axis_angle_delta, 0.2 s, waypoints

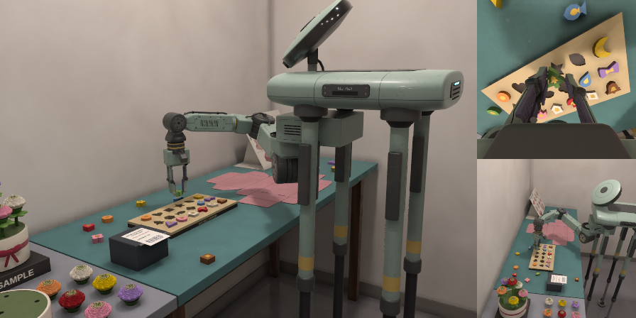R 655 65 889, 0 -1 -100, -48 -88 1, 32. Base. Camera -382 1212 1331, 54 -81 -22, -83 -55 -2

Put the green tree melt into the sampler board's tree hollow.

position: -4.0 11.1 0.0; rotation: 0.50 0.15 0.85 0.7; gripper: 2.8
base: 0.0 0.0 0.0
